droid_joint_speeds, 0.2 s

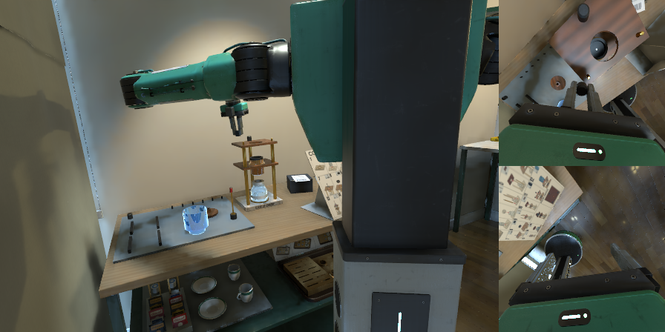R joints 124 69 -107 115 -73 98 -134, 480 -368 472, 0 0 -100, 0 -100 0, 110. L joints 87 74 -82 114 88 -87 20, 526 397 361, 14 -5 -99, -34 -94 0, 20. Torso joints 740. Base. Camera -578 164 461, 96 17 -22, 16 -98 -7

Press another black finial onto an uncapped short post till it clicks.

[0.00, 0.00, 0.00, 0.00, 0.00, 0.00, 0.00, 0.00, 0.15, -0.09, -0.18, 0.06, -0.11, 0.06, 0.63, 1.00, 0.003, 0.000, 0.000, 0.00]
